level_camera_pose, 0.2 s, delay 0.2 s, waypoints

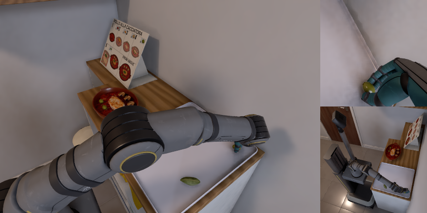R 268 508 407, 0 100 0, 51 0 86, 16, tips 12 26 104, 18 54 105, 3 54 105. Base. Camera 524, -1 62 78, 100 1 0
R567627352500600500551500586016t500500500i500500500m500500500 B500500500

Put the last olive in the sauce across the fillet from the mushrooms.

R567622352500600499550500586013t500502500i500498499 B500500501
